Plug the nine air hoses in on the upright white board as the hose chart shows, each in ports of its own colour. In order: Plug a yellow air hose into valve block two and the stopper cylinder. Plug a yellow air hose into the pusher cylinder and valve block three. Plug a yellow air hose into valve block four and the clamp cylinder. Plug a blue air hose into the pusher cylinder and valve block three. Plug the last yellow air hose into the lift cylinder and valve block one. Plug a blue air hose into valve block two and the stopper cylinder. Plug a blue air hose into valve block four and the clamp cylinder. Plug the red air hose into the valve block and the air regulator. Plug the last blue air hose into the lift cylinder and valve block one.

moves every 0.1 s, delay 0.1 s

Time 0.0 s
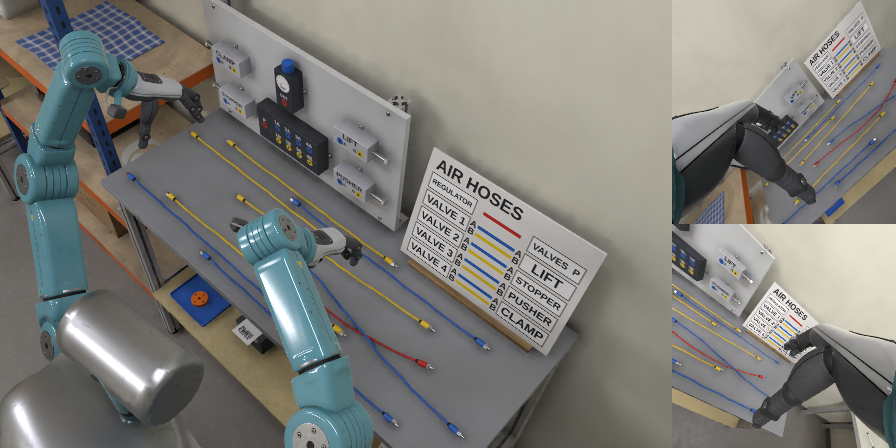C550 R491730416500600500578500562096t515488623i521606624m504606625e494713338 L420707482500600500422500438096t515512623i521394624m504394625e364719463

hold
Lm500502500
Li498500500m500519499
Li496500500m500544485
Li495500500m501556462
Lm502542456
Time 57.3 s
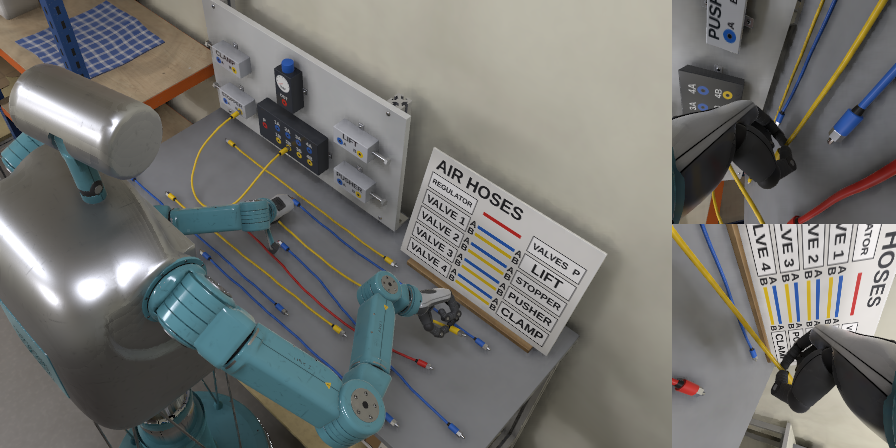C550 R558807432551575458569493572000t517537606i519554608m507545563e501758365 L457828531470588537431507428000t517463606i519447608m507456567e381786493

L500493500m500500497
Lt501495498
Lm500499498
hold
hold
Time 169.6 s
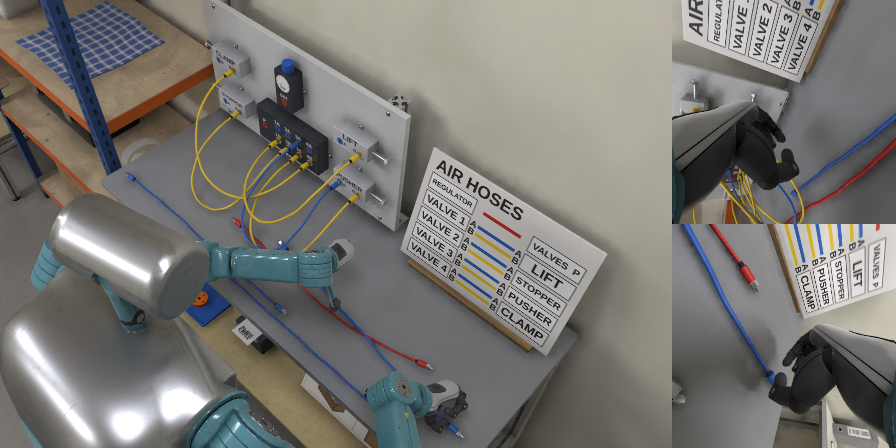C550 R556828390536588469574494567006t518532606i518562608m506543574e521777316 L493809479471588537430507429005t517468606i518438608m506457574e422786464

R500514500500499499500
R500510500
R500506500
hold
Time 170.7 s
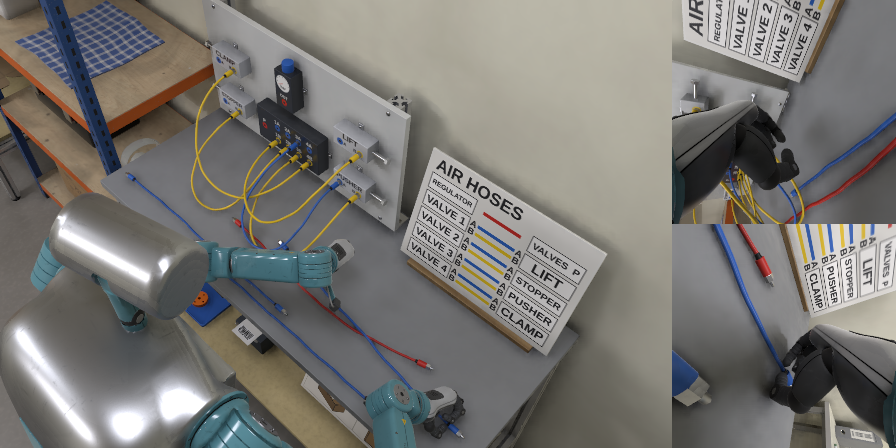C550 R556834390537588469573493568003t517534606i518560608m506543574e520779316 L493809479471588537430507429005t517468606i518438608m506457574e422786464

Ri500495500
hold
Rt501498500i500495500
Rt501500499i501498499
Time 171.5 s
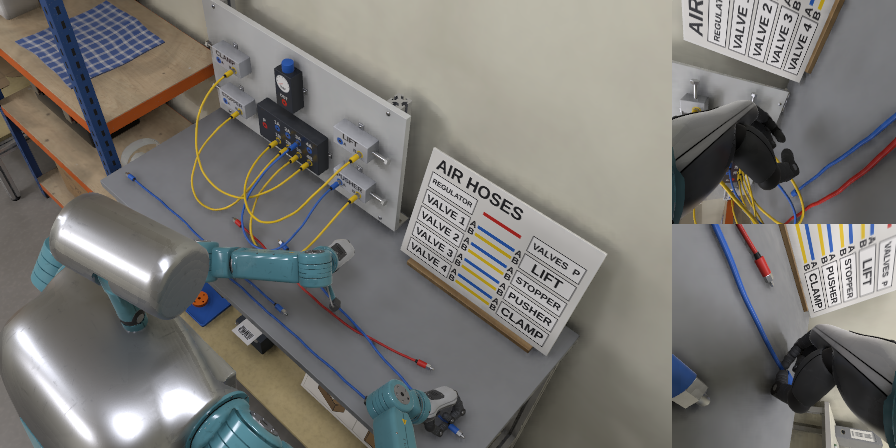C550 R556834390537588470573493568000t518537605i520554607m506543572e520779316 L493809479471588537430507429005t517468606i518438608m506457574e422786464

R499499500i501491495m500500497
R499496500m500500497
R500491500t501509495m500500497
R500487500t500506497i499493497m500500497
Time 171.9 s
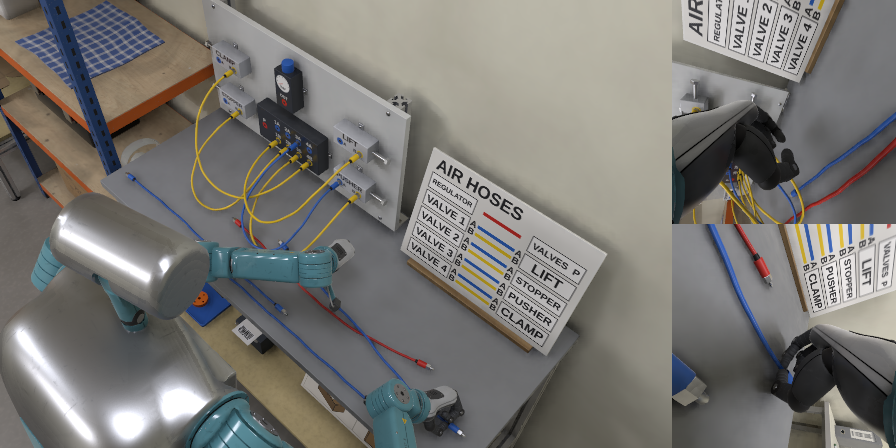C550 R556833390537588469573493568000t518537606i521554607m506543568e520779316 L493809479471588537430507429005t517468606i518438608m506457574e422786464

R500484500t500503498i498496498m500500497
R500485500t500504498m500500497
R500489500i501495498
R501494500m500501498
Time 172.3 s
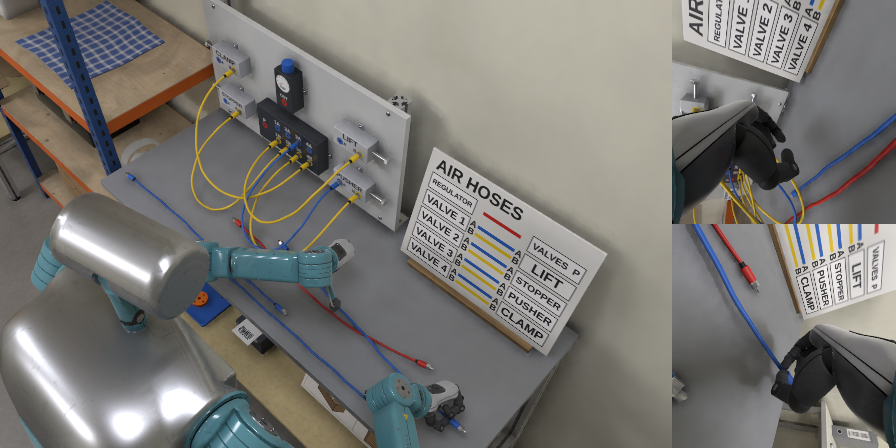C550 R556827390537588469573493568000t517536606i519554608m506543564e521777316 L493809479471588537430507429005t517468606i518438608m506457574e422786464

R501497500
hold
hold
hold
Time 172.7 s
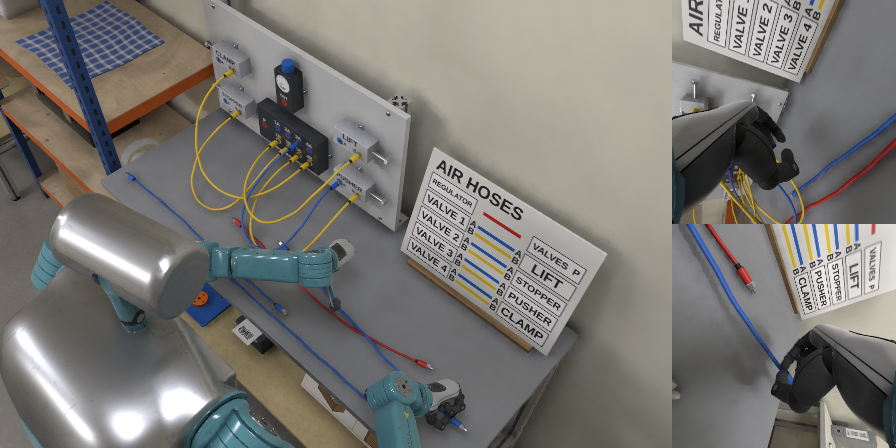C550 R556826390537588469573493568000t517536606i519554608m506544563e521776315 L493809479471588537430507429005t517468606i518438608m506457574e422786464

R504496499
R510492498498500499500 L501501501
R518485497496500497500e507489501 L502501502
R525479496495499495500 L503502503
R533472494494499494500 L503502503
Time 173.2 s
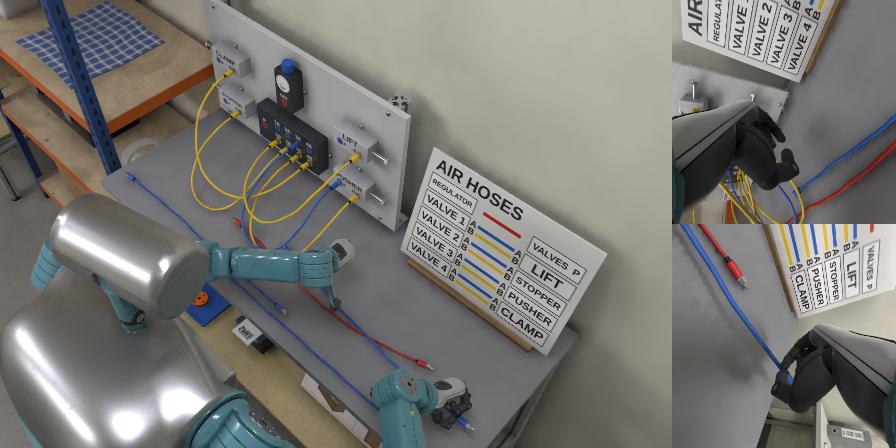C550 R560822390539586467573494568000t517536606i519554608m506544563e523774316 L493810480471588537430507429005t517468606i518438608m506457574e422786464

R537469493494499494500 L504502503
R539467493493498493500 L504503504
R538468493493498493500t501506498i501494497m500501500 L503504503
R535471494494499494500t501507497i501493496 L501507501
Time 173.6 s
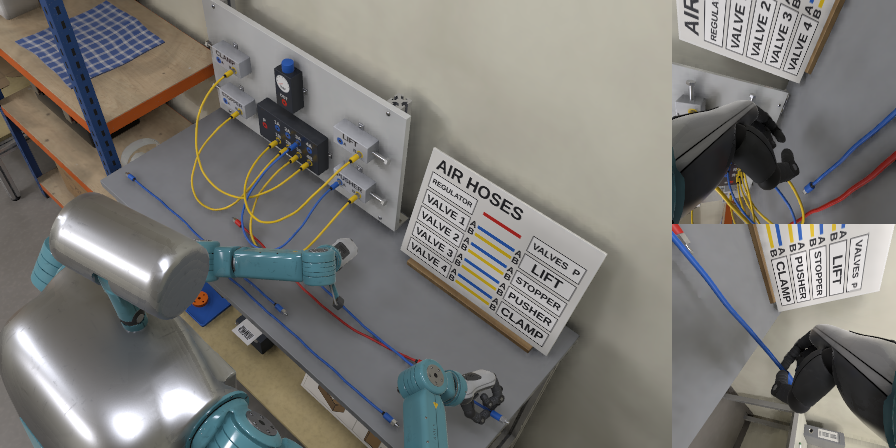C550 R576809387547579460571493570000t517536606i519554608m506544563e526768316 L495811481471588537430507429005t517468606i518438608m506457574e423785464

R531474495495499494500t501508496 L498512498e497503501
R524479496496499495500t502510495i502491495 L495515495
R517485497497499497500i502490494 L494516494
R511491498498500498500i502491495 L494513495
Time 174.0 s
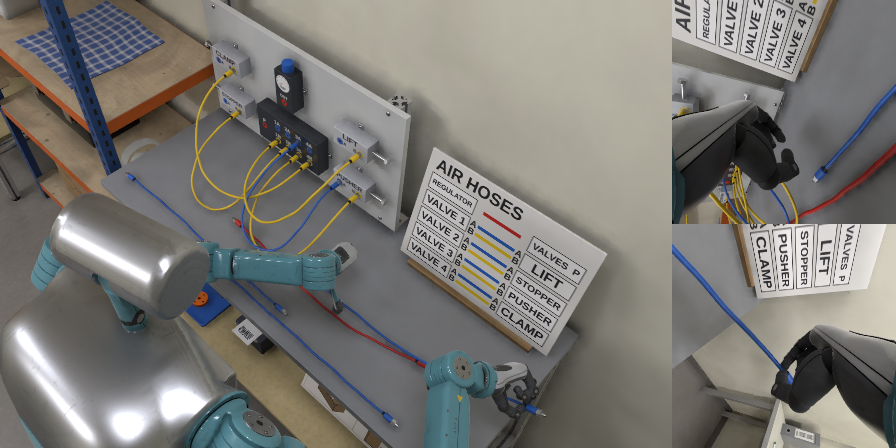C550 R589798384554571455569493572000t517537606i519554608m506545563e528765318 L494815480471588538430507429005t517468606i518438608m506457574e422787464

R506495499t501506497i500494497m500500499 L496509497
R503498499499500499500i499495497 L498505498
R501499500
hold
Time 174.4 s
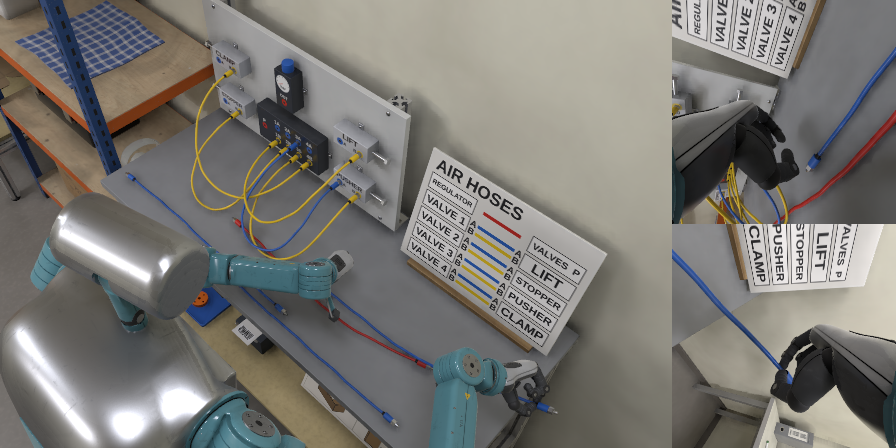C550 R593795384555569454569494572000t518536607i520553608m506545562e529764319 L493819479471588538430507429005t517468606i518438608m506457574e420789463

L500500500
hold
hold
L499504499
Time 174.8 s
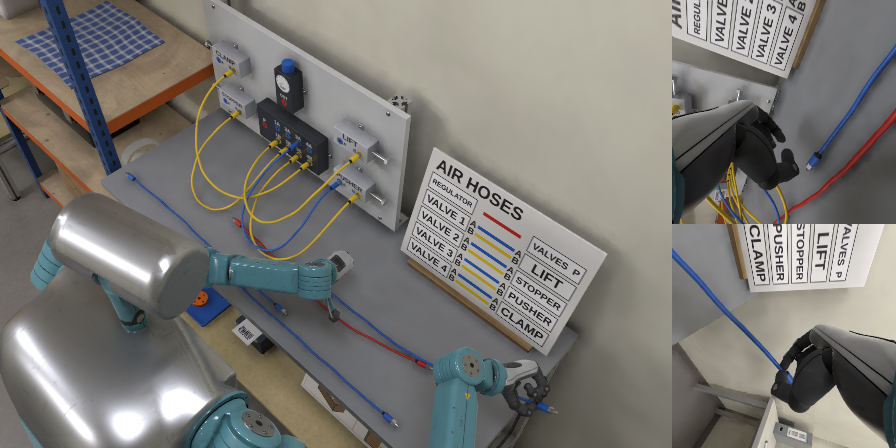C550 R593795384555569453569494572000t518536606i520554608m506545562e529764319 L493819479471588537430507429005t517468606i518438608m506457574e420789463

L498508497500499499500
L497514496
L497519495
L497521497
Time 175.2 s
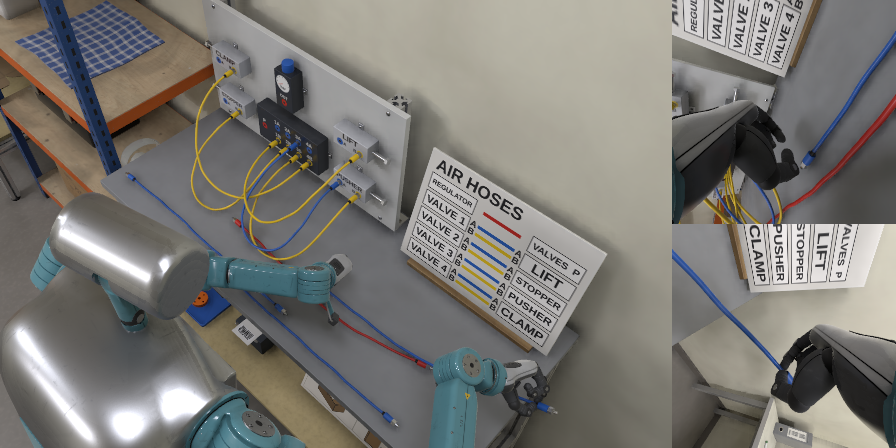C550 R593795384555569453569494572000t518536606i520554608m506545562e529764319 L492823478471588537430507429005t517468606i518438608m506457574e419791462

L498521498
L499519499
L500515499
L500510500
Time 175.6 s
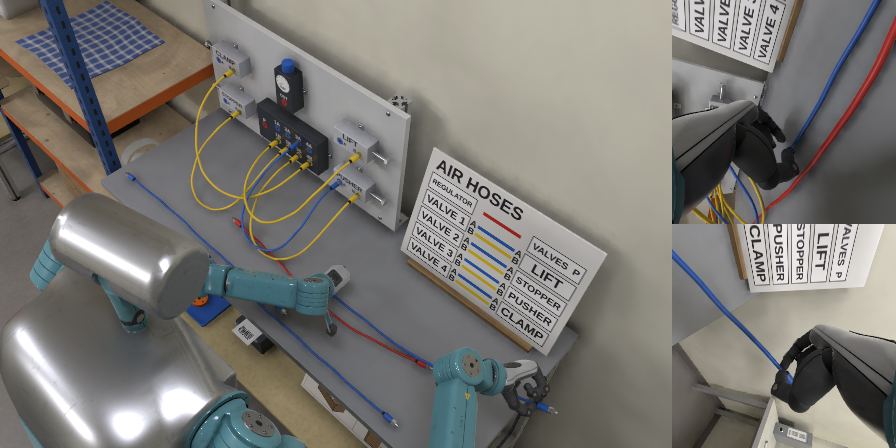C550 R593795384555569453569494572000t518536606i520554608m506545562e529764319 L491831477471588537430507429005t517468606i518438608m506457574e417793460

L500507500
hold
hold
hold
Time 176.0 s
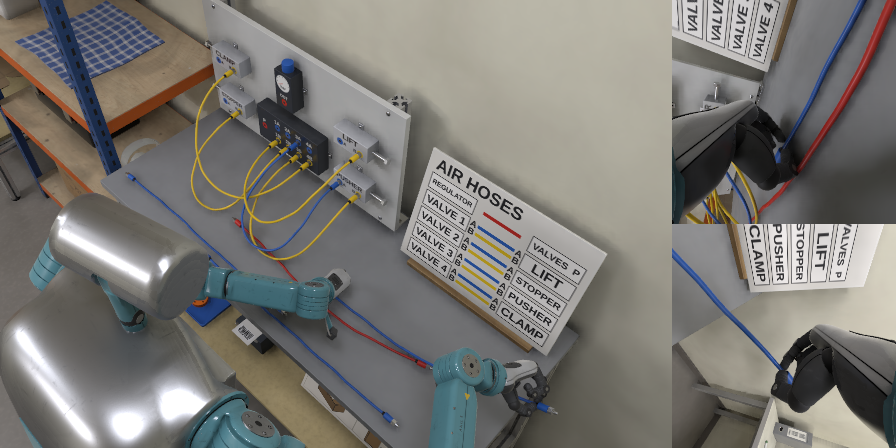C550 R592795384555569453569494572000t518536606i520554608m506545562e529764319 L491834476471588537430507429006t516468606i518438608m506457574e417794459

Lt502495500i501505500
hold
hold
Lt501501500i500505500
Li500505500
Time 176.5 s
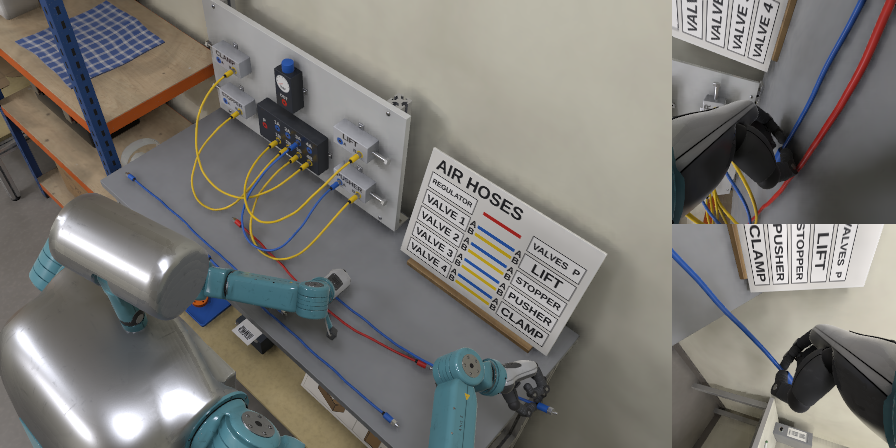C550 R592795384555569453569494572000t518536607i520554608m506545562e529764319 L491834476471588537430507429002t516466606i519442608m506457574e417794459

Li500505500
Li501505500
hold
Li501504499
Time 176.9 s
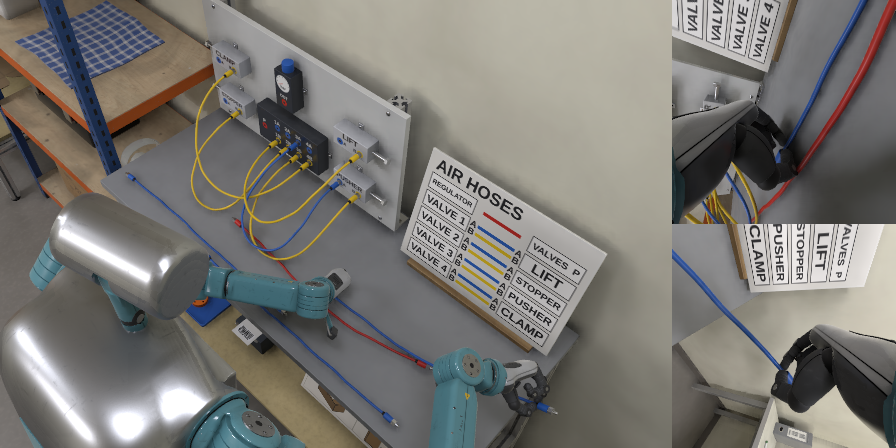C550 R593795384555569453569494572000t518536607i520554608m506545562e529764319 L492834477472588537430507429001t516468606i519447608m506457574e417794459

Li500504499
Lt502497499i500502499
Lt501496498i500503498m500500498
Lt502495498i501504498m500500497
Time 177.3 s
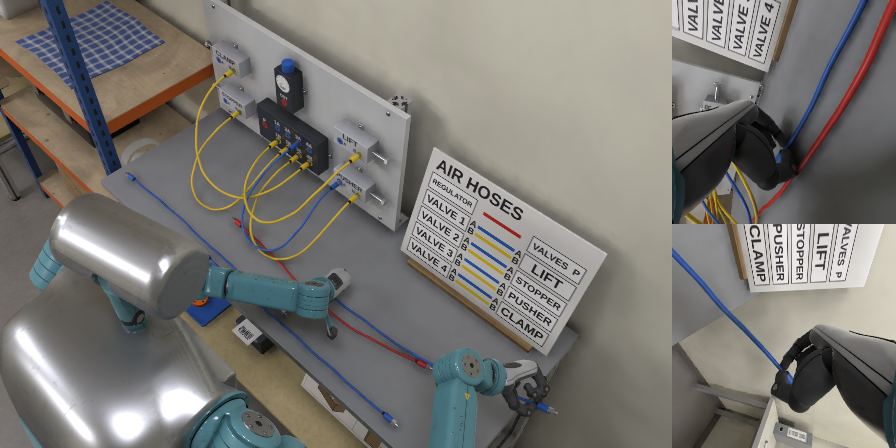C550 R593795384555569453569494572000t518536607i520554608m506545562e529764319 L492834477472588537430508429000t516468606i519449608m506457574e417794459

L499501501t502495498m500500497
L499497501i501506497m500500497
L499492501t502494497i501507496m500500497
L500487501t501493497i501508496m500500497
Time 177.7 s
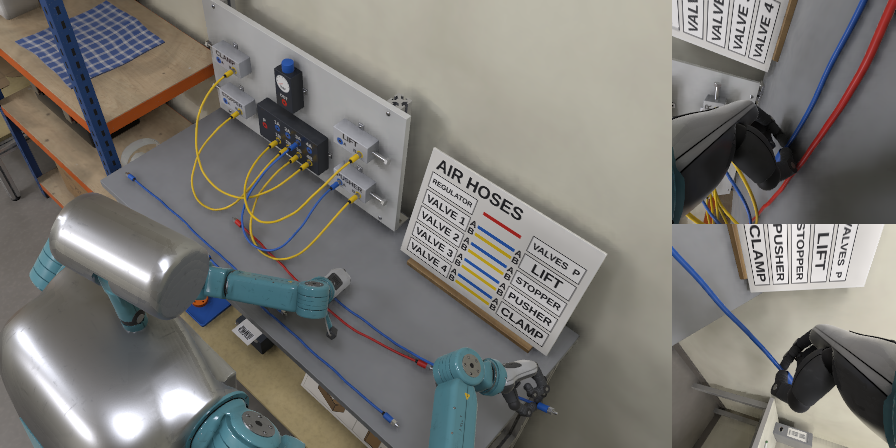C550 R593795384555569453569494572000t518536607i520554608m506545562e529764319 L491833477471588537430507429000t517466606i519449608m506457571e417794459

L500484500t501494497i501507496m500500497
L500485500t501495498i501506497m500500497
L500489500m500500497
L500493500m500500497
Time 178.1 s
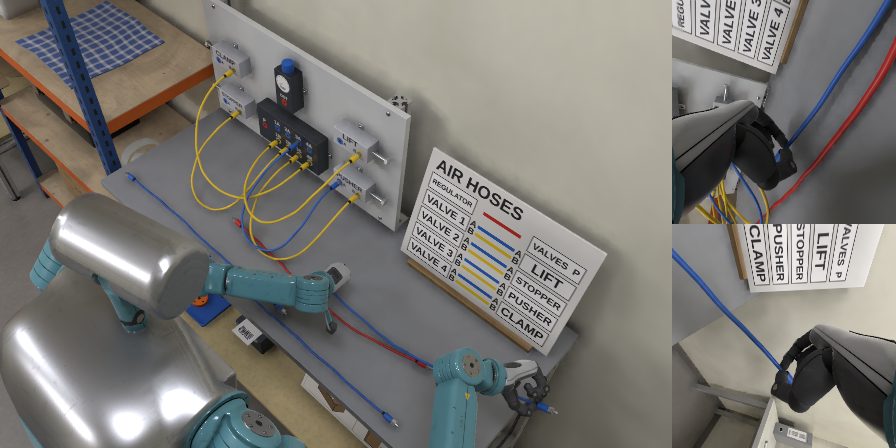C550 R593795384555569453569494572000t518536607i520554608m506545562e529764319 L491827477471588537430507429000t516465607i519449608m506457567e417793460

hold
hold
Li501506496m500499498
hold
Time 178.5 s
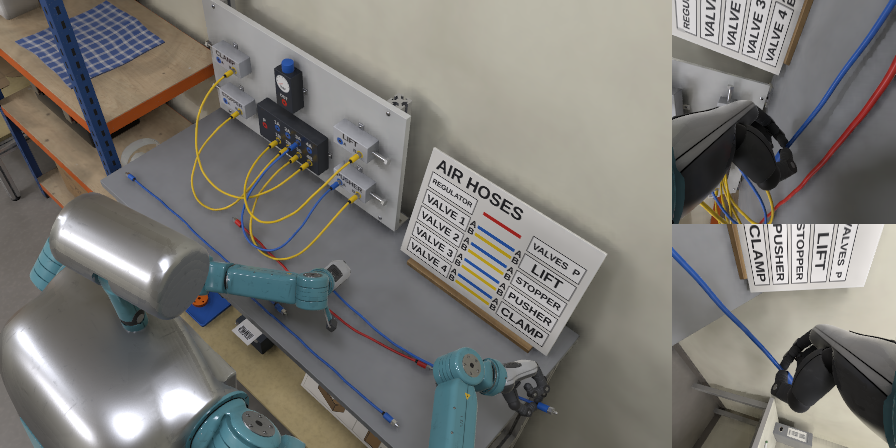C550 R593795384555569453569494572000t518536607i520554608m506545562e529764319 L491826477471588537430507429000t516466607i519449608m506457564e417792461

hold
R495499503500498500500 L501496501501501501500e502496504
R490498507499496499500 L502490502501502501500
R483497513498492498500 L502482504501505500500
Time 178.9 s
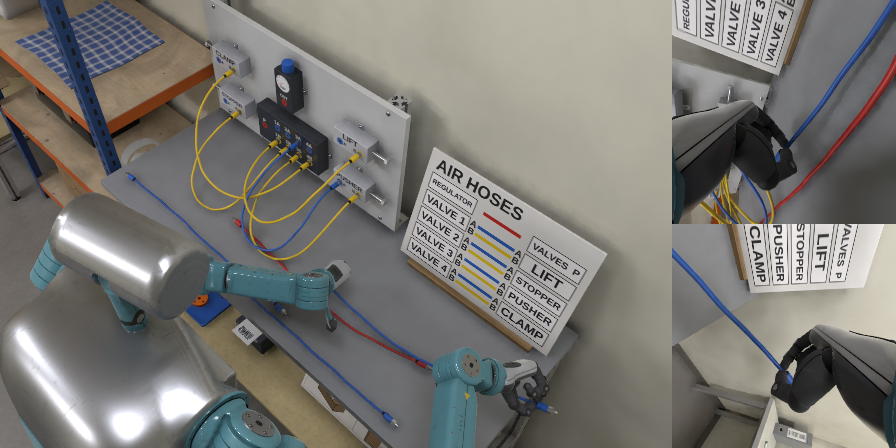C550 R592795384556569454568494573000t518536607i520554608m506545562e529764319 L491825477471588538430508429000t516466607i519449608m506456563e418792461

R476496518497489498500 L502475505502508500500
R469494523496487498500 L500468506503511501500
R465494526495485498500 L496464507504513502500
R465494526495485497500 L491462506505515502500
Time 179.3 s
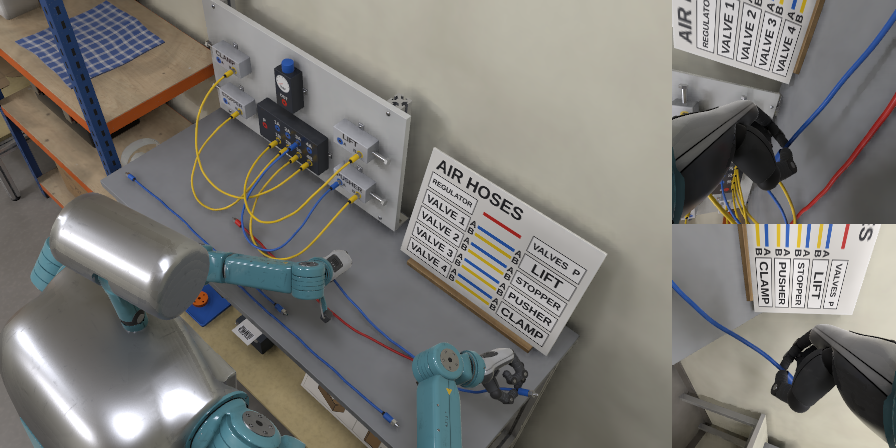C550 R582793392564565460556495583000t518537607i520554608m506545562e529765319 L492815479475586544422509437000t516466607i519449608m506456563e417789466

R465494526496485497500e502502508 L487464505505516502500e485488525
R466494525496485497500 L484467505505516502500t502494497m500499500
R466494525495485498500 L483471506505517502500t502493496i502507495
R466494525495485498500 L484477506504517503500t502492496i502508495
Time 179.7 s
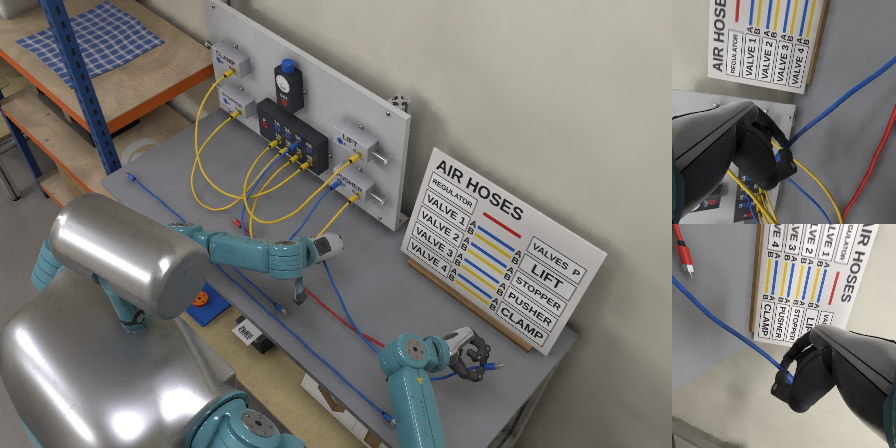C550 R568790403575560472536499593000t518537607i520554608m506545562e529766322 L487799482484582555410511458000t516466607i519449608m506455563e411784476

R466494525496485498500 L484482506504516503500t502491496i502509494
R466494525496485497500 L484488505505516502500t502492497i502508495
R466493526496485497500 L483492505505517502500t501495498i501506497
R465494526496485497500 L483494505505517502500
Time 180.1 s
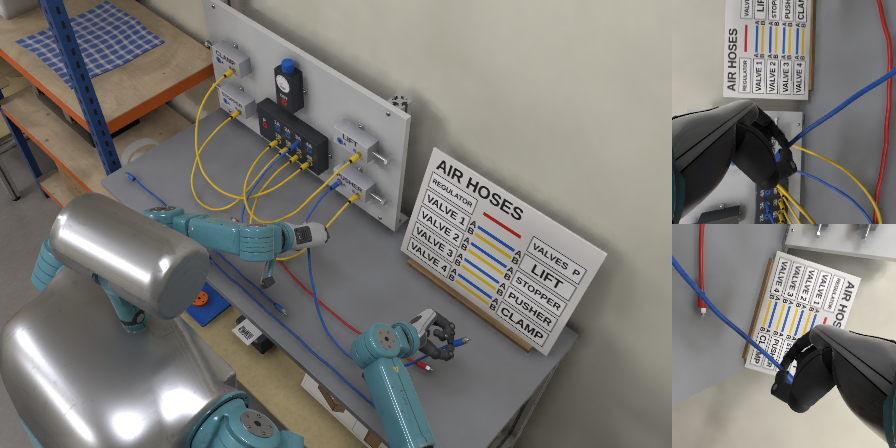C550 R554787414582555485515504599000t518537607i520554608m506545562e530769329 L481791484496578563402510482000t516465606i519449608m506455563e401781484

R466494525495486498500e503502523 L483495505504516502500t502494497
R466494525495485498500 L483496505504516502500t501495498i501505497m500500501
R466494525496485497500 L483496505505517502500m500501502
R466494525496485497500 L483496505505517502500
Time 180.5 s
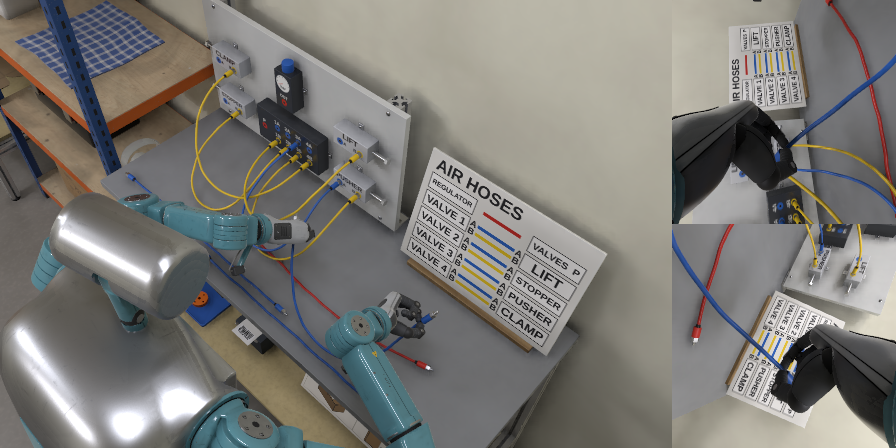C550 R539785426586552500493511599000t518537607i520554608m506545562e530770339 L474789487510573567401507508000t516465607i519449609m506455563e387778491

R466493525496485498500 L483496505504517502500m500501502
R466493525496485498500 L483497506504516502500
R466494525496485497500 L483496506505516502500
R466494525495485497500 L483496505505517502500
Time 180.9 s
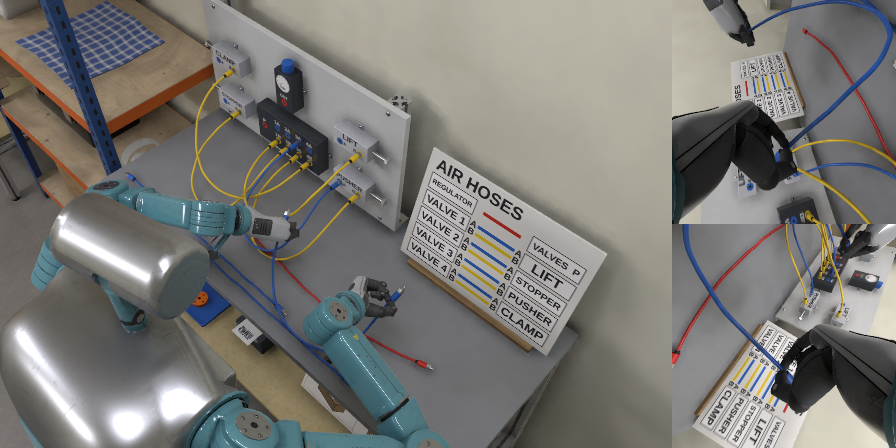C550 R524782437586548516472517594000t518537607i520554608m506545562e530771350 L467787489525569568405503532000t516465607i519449609m506456565e371773495

R467494524495485498500 L483496505504517502500
R470495521496487498500 L485496505504515501500m500500501
R475495518497489498500 L487496505504512501500
R482496514498492499500e498494516 L491497503502509501500
